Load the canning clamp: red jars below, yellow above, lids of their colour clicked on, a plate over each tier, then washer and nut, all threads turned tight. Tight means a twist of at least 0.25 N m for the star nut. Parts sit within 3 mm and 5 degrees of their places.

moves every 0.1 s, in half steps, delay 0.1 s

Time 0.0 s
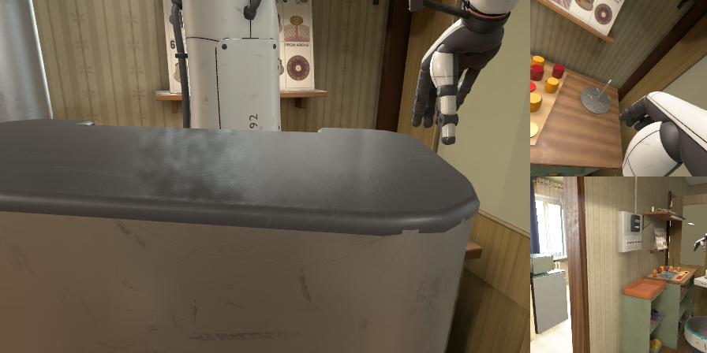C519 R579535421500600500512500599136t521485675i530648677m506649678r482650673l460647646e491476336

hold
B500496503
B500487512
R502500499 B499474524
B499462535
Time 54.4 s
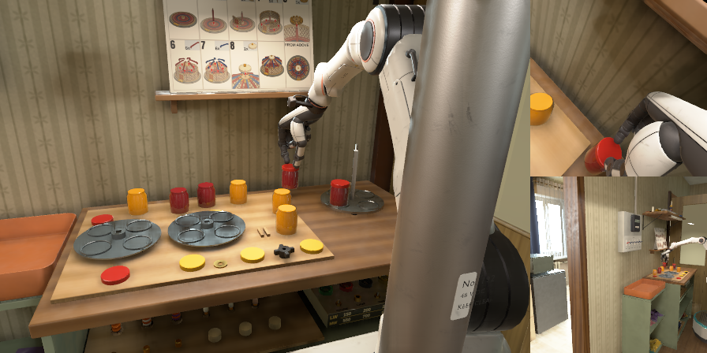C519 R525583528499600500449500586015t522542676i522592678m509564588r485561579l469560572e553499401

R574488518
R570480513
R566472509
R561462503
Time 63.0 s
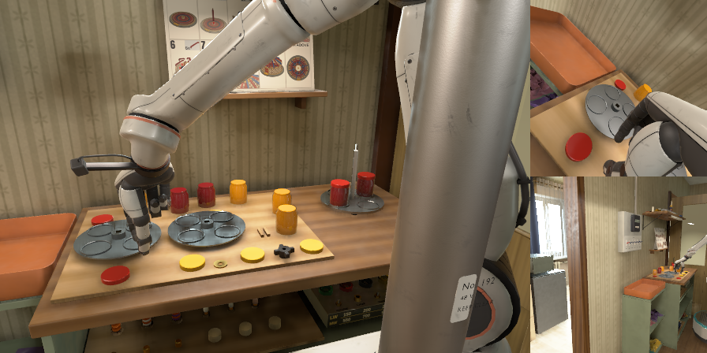C519 R432596413502600500450501587020t521538677i522595678m509562605r486557594l470556585e533479351

R465510472
R485502486
R497498497
hold
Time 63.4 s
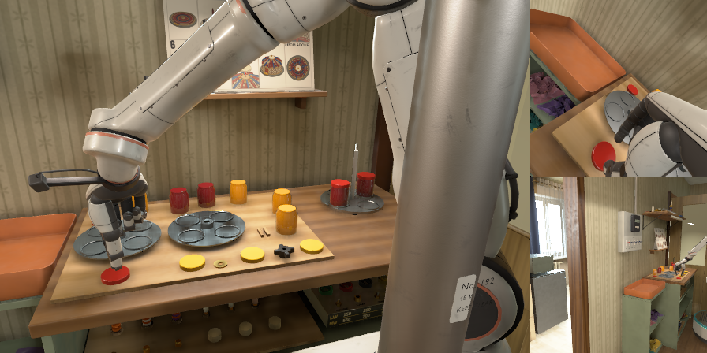C519 R425598408501600500450501586020t521538677i522595678m509562605r486557594l470556585e529480351

hold
hold
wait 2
R504498502
hold
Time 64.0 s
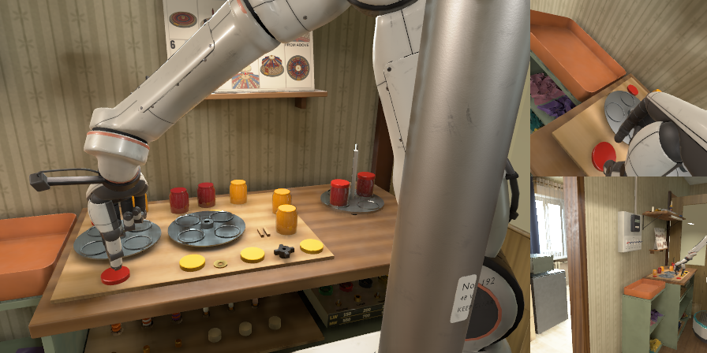C519 R425598408501600499450501586020t521538677i522595678m509562605r486557594l470556585e529480351

hold
hold
R503516500
R503534500501500502500
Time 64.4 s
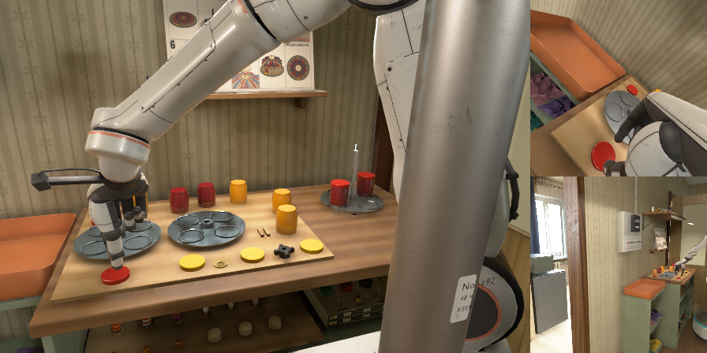C519 R426598408501600499450501586020t521538677i522595678m509562605r486557594l470556585e529480351

R503536500
R503524500
R504512499
R504504499
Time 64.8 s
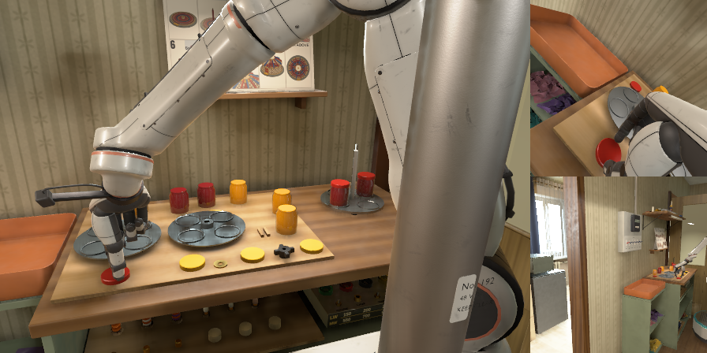C519 R426604408500600500450500586020t521538677i522595678m509562605r486557594l470556585e526481352

hold
Rt501500500
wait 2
Rt500503500i499497500
Rt500506500i500495500
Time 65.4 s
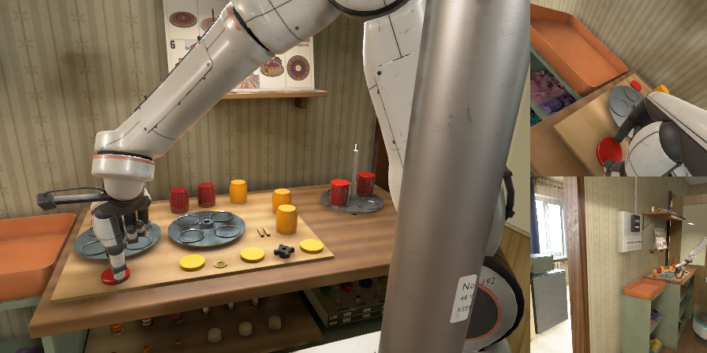C519 R426605408500600500450500586019t521538677i521595678m509562605r486557594l470556585e526481352

Ri500494500
Rt500506500i501493500
Rt500505500i501493500
Rt501504498i501494498m499500499l500500499
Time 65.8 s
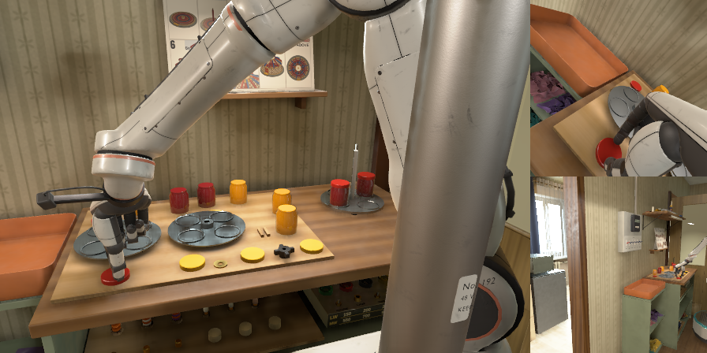C519 R426605408500600500450500586013t521542677i522591679m509562605r486557594l470556585e526481352

Rt501511496i502488496m500500496r500500497l500500497
Rt502519494i503482493m500499495r500500496l501500496
Ri503480494m500500495r500500496l501501496
Rt502520495m500500495r500500496l501501496
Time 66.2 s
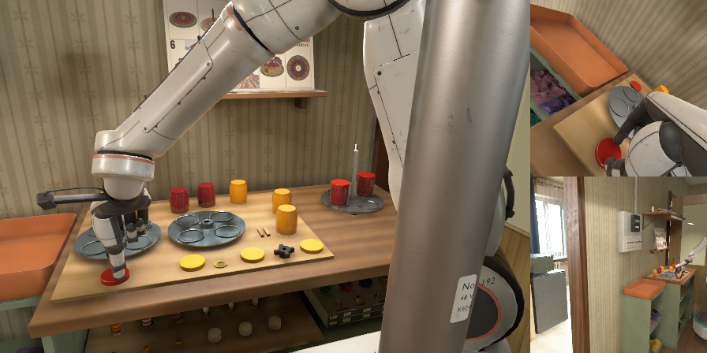C519 R426605408500600500450500586013t521542677i522590678m509562601r486557590l470556581e526481352

Rm500500496r500501496l501501496
R502500499m500500496r500501496
Rt502520494m500500496r500501496l500501497
Rm500500496r500501496l500501497
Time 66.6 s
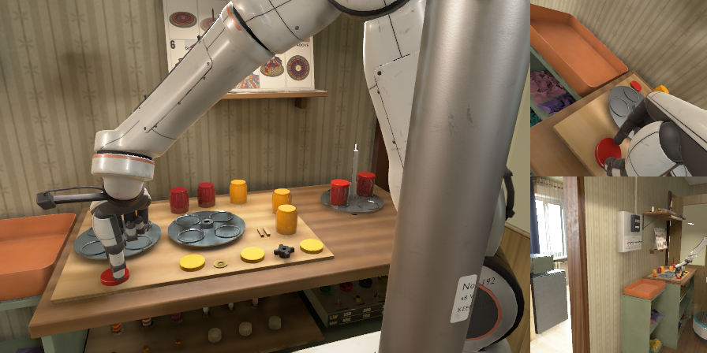C519 R426605408500600500450500586013t521542677i522590678m509562595r486558585l470557576e526481352

R503498500m500500496r500501496l500501497
R503496500m500501496l500501497
R501490502t501517495i502483495r499502498
R502476506498502501500t501511497i502489497m500501497r499502498l500501498
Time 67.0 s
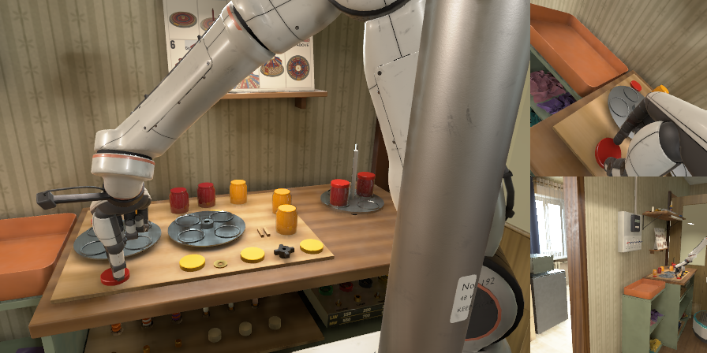C519 R426604408500600500450500586013t521542677i522590679m509563591r486559581l469559573e526481352

R506462513500504500500t501509498i502491498m500501498l500501499
R514454538500512500500r500502499
R521452564500518500500
R528458584500524500500t501510497i501490497
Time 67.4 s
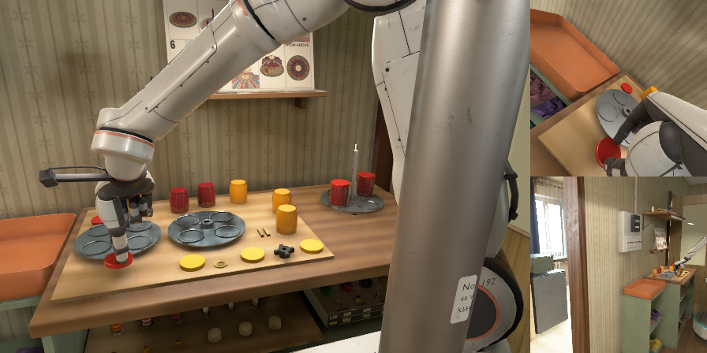C519 R428595416500600499457500590014t521542677i522590679m509564588r486561579l469560572e530480353

R532466594500528500500m500500501
R533472599500528500500t501512497i501488496
R533472596502528499500t501510498i501490497
R533472596502528499500t501512497i502488497
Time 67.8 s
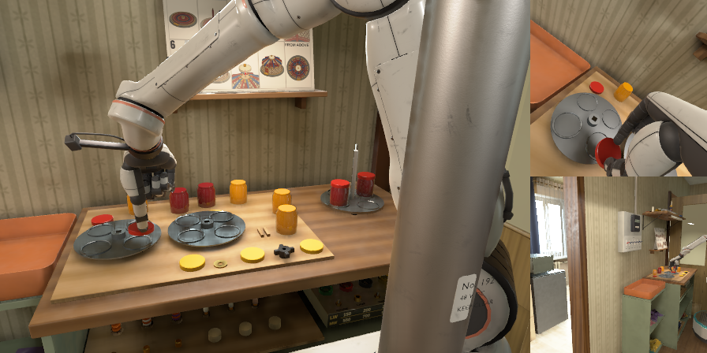C519 R435589437500600498477502597014t521542677i521590678m509564589r486561579l469560572e528482358

R532472597502528499500t501515496i502486496
R532472597503528500500t501516496i502484496
R532472597503528500500t502518495i503482495
R532472591502526499500t502520494i503480494
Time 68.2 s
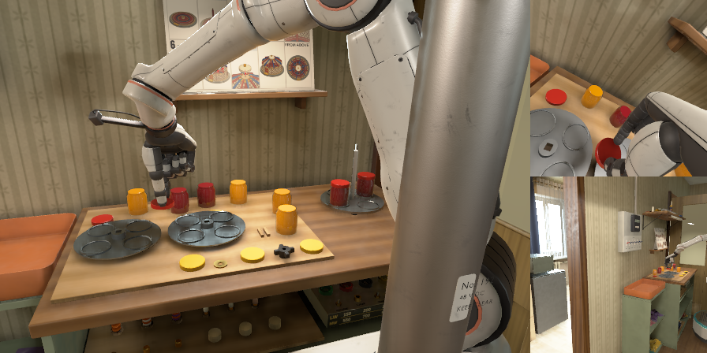C519 R441583458499600498497502600014t521542677i521590679m509564589r486561579l469560572e524485366

R528476584503524497500
R521480564504520499500
R514486541503512500500
R509492519503506500500
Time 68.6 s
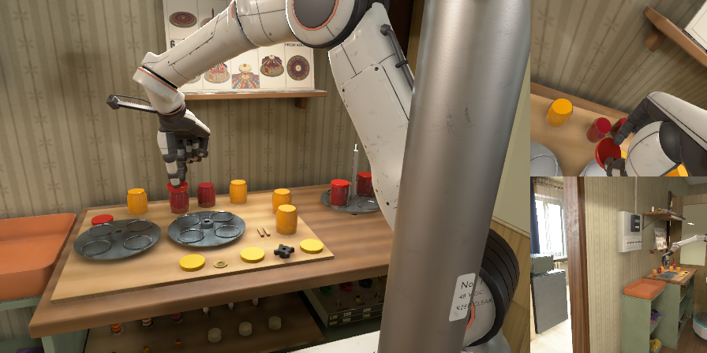C519 R445579472500600498511502599014t521542677i521590679m509564589r486561579l469560572e521488372

Rt501514497i502486496
Rt501512497i502488496
Rt501509498i502491498m500500499
hold
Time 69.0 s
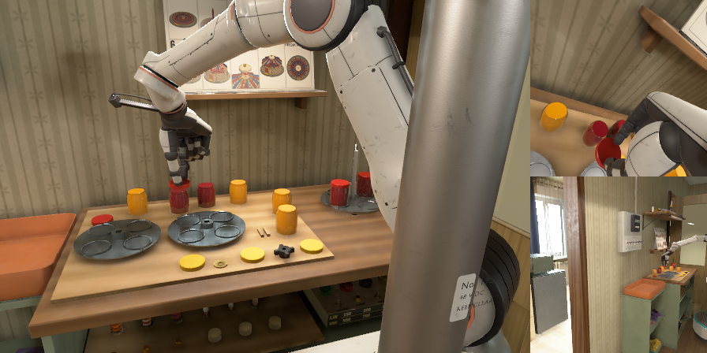C519 R446579474500600499513501599014t521542677i522590678m509564589r486561579l469560572e521489373

Ri501491498
R499500508
R494504524
R488512545
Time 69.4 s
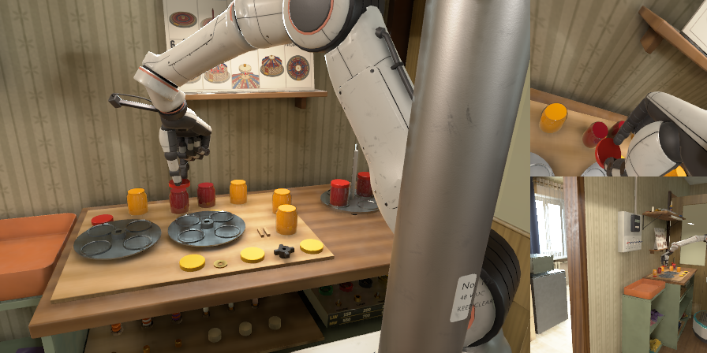C519 R445579475500600499513501599014t521542677i521590679m510564588r486561579l469560572e520489373

R483520563
R481526564500500500500t501510497i502490497m500500501
R488528547t501512497i502488497
R494528527t501514496i502486496
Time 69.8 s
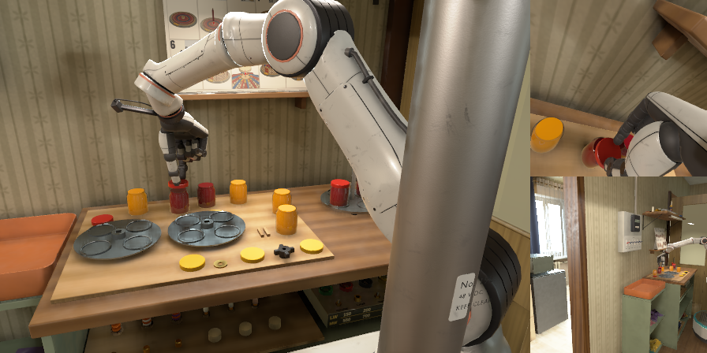C519 R441584487501600498512502599014t521542677i522590678m510564589r486561579l469560572e514497382

R499526508t501516496i502484495
R503524500t501514497i502486496
R503520497t501509498i502491498
R503518497
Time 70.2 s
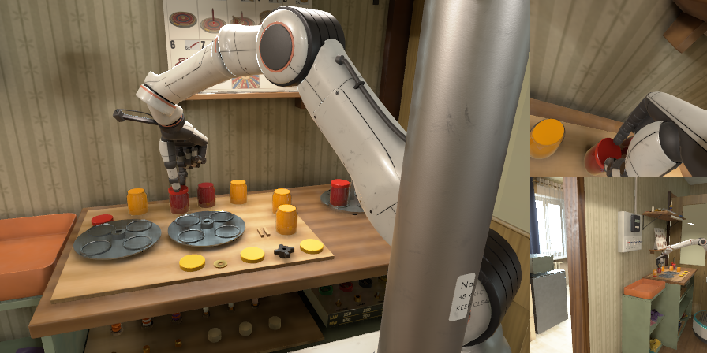C519 R440589490500600499512501599014t521542677i522590678m510564589r486561579l469560572e512500385

R503526497t501512497i502489497
R503528497t501514496i501487496
R503526497t502516496i502486496
Rt502518495i503484495
Rt502520495i503482495
Ri503481494
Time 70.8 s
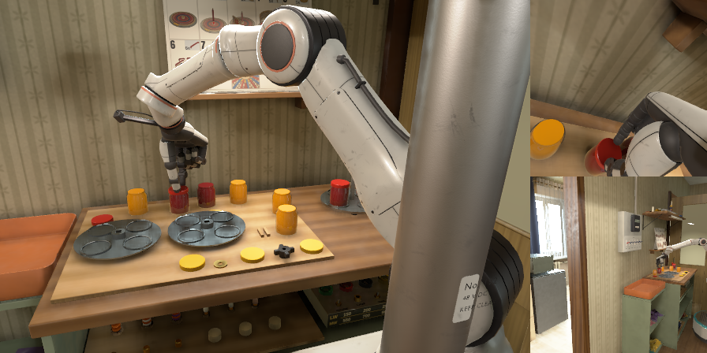C519 R440590490499600500512500599014t520542677i521590678m510564589r486561579l469560572e512501385

R503520497
R503508497
R503498497
R503492497
R506478495
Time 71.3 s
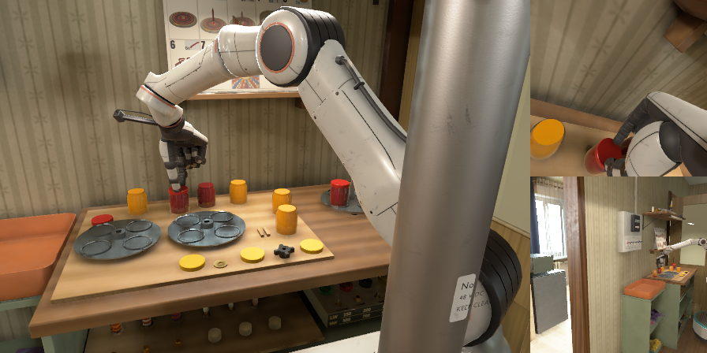C519 R440590490500600499512501599014t521542677i521590678m510564589r486561579l469560572e512501385

R512462489t502515496i502486496
R530450479t502516496i503485496
R553450464t502518495i503483495
R577454457t502520494i503481494
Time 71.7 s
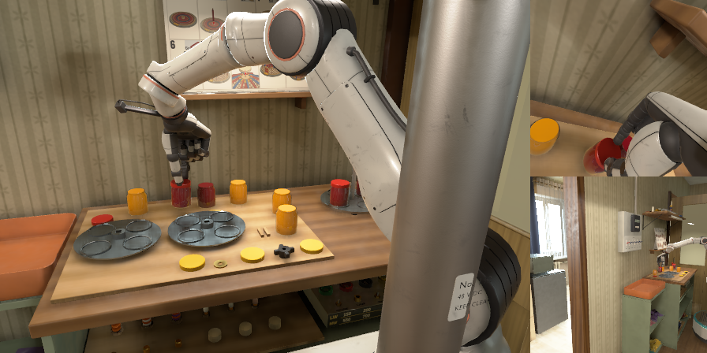C519 R446581486500600500512500599014t521542677i522590678m510564589r486561579l469560572e518494380

R595462457
R603472466499502498500
R608474475499504498500
R607472483497506500500
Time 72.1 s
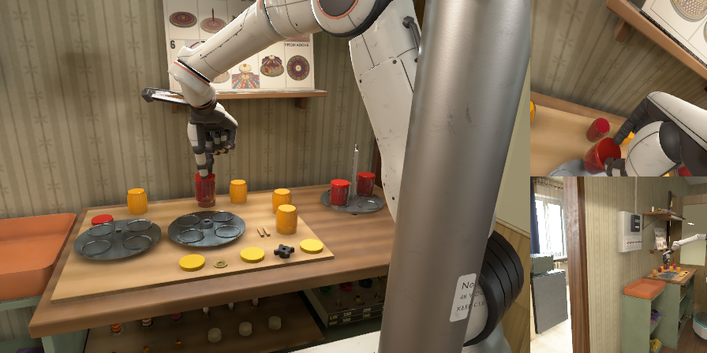C519 R467575478500600500513500599014t521542677i522590678m510564589r486561579l469560572e532483368

R608472490497506500500
R609472498499506498500
R609472503499506498500
R607476507499508498500
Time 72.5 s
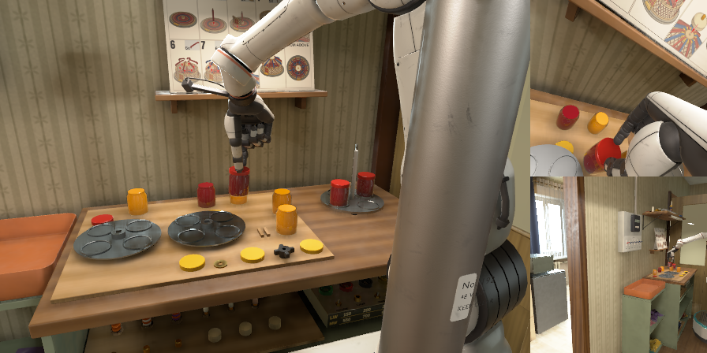C519 R490569477499600499518501598014t521542677i522590678m510564589r486561579l469560572e544479360

R611484512499508498500
R611488515500508497500
R609492519500508497500
R608494520500508497500
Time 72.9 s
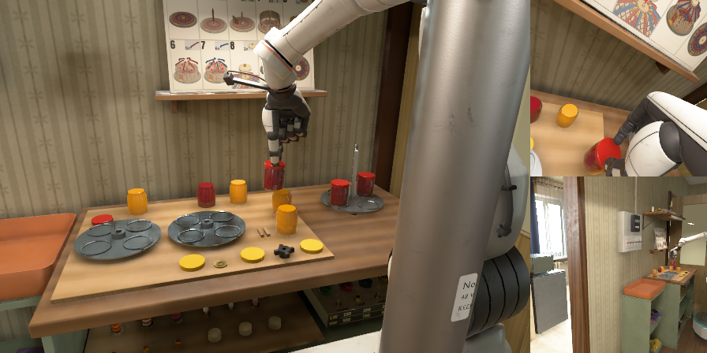C519 R514567481499600499523501597014t521542677i522590678m510564589r486561579l469560572e549477355

R608494523500508497500
R609492524502508499500
R607494526502508499500
R606494527502508499500
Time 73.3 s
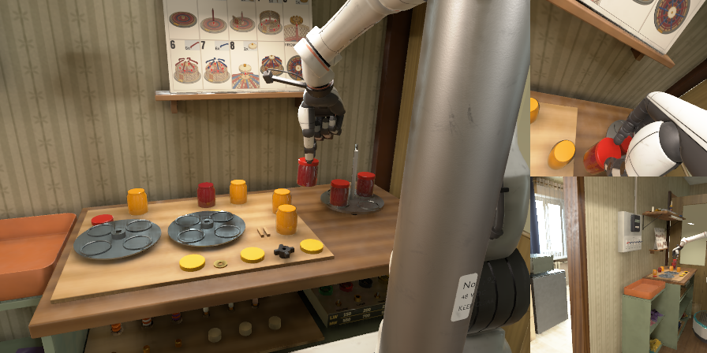C519 R537566486499600499529501596014t521542677i522590678m510564589r486561579l469560572e552477355

R606496530502508499500
R607496531502506499500
R604496531500506497500
R600500532500508497500
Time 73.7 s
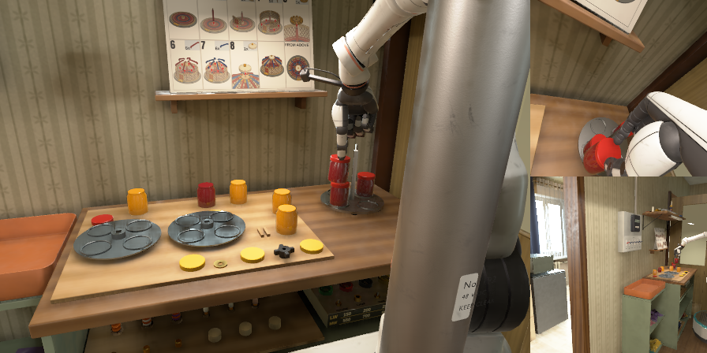C519 R560566493499600499533501594014t521542677i522590678m510564589r486561579l469560572e555478360

R590506530502506499500
R576526526502504499500
R557550519502504499500
R539560514502504499500
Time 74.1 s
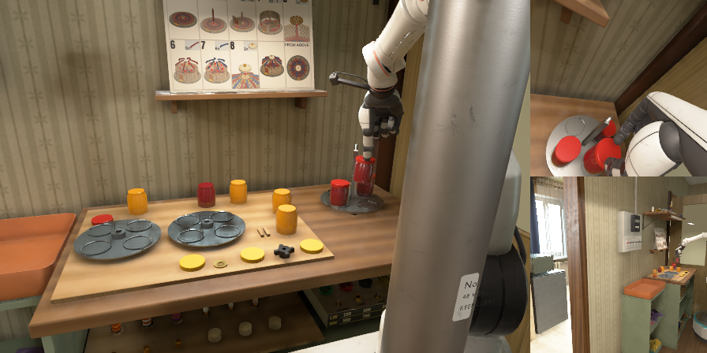C519 R576572499499600499536502593014t521542677i522590678m510564589r486561579l469560572e558480369

R525548507
R513530502
hold
hold
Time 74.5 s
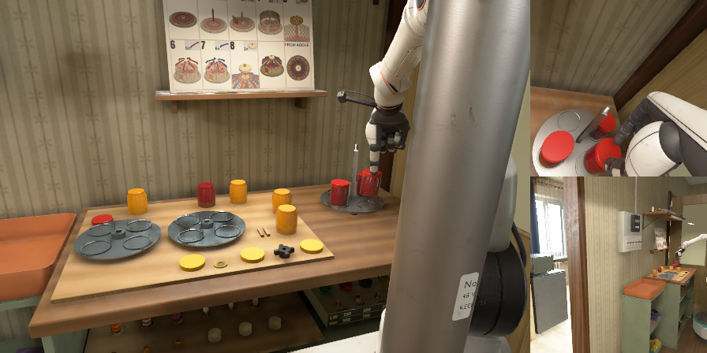C519 R580580501499600499537501593014t521542677i522590678m510564589r486561579l469560572e559481372

hold
hold
hold
R497496497
hold
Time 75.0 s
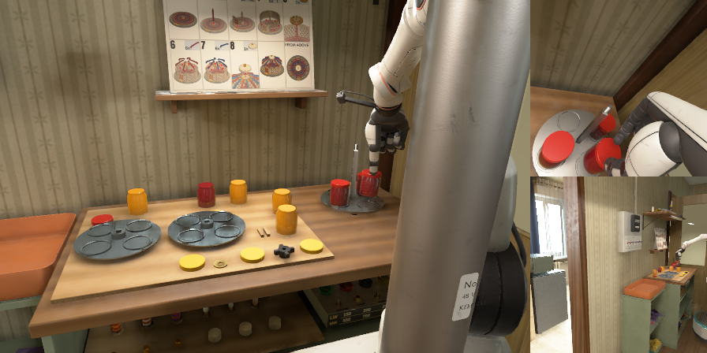C519 R580580501499600499537501593014t521542677i522590678m510564589r486561579l469560572e559481372

R499498496
hold
hold
R503512497
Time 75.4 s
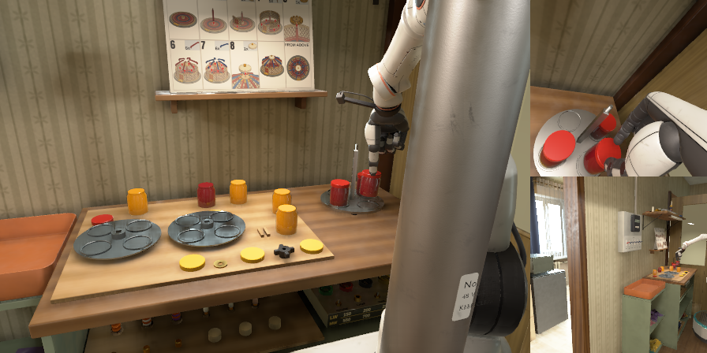C519 R580580501499600499537501593014t521542677i522590678m510564589r486561579l469560572e559481372

R505530496
R505536496
R503528497
R499518498
